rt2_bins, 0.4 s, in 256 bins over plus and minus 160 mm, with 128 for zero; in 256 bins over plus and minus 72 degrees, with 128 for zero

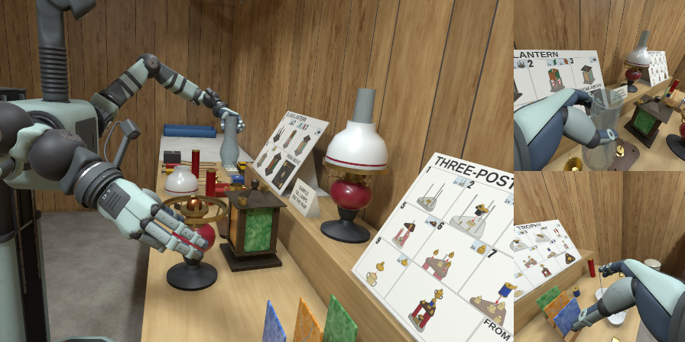R 467 -555 299, 77 28 -58, 36 -93 2, 81, tips 12 -10 103, 20 89 104, 5 90 105, -8 34 55. L 538 273 333, -8 -81 -58, -99 10 0, 39, tips 12 -13 105, 20 -64 105, 5 -66 105, -9 -36 47. Base. Camera 507 -987 502, 11 96 -25, 99 -9 8

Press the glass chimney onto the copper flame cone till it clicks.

0 128 128 128 128 128 128 0 128 128 128 128 128 128 128 128 128 128 128 128 120 39 142 129 128 103 177 128 128 128 128 128 128 128 128 128 128 128 128 128 128 128
